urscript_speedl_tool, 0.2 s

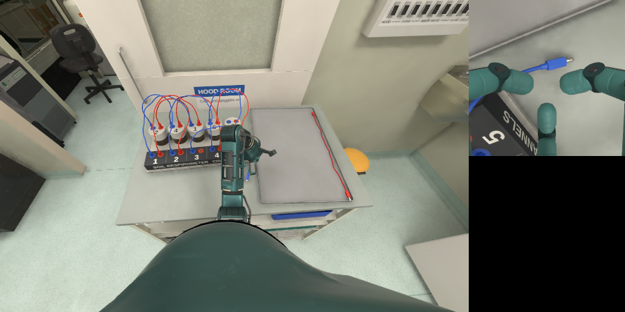R 63 641 398, 7 99 -10, -76 -1 -65, 28, tips 0 -22 136, 19 11 137, -19 11 136. Base. Head -8 54. Camera 1570, 0 81 58, 100 0 0

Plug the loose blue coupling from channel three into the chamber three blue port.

speedl(in_tool([0.019, 0.028, 0.011, 0.41, -0.19, -0.53]), a=5)
rq_move(207)
set_thumb([0.000, 0.000, 0.000])
set_index([0.000, 0.000, 0.000])
set_middle([0.000, 0.000, 0.000])
set_base([0.000, 0.000, 0.00])
set_head([0.00, 0.00])
